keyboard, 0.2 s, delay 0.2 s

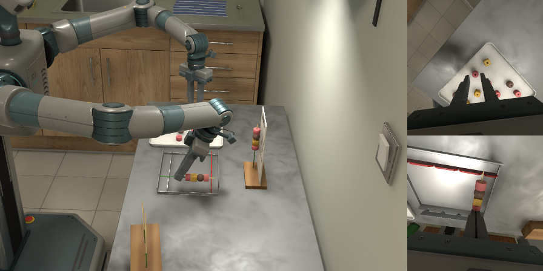R -49 955 1338, -44 90 0, -1 0 -100, 2. L -5 942 1798, 0 100 0, 79 0 -62, 32. Base. Camera 1005, 2 51 86, 100 -3 0

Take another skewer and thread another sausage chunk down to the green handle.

R> d2 f6 x2
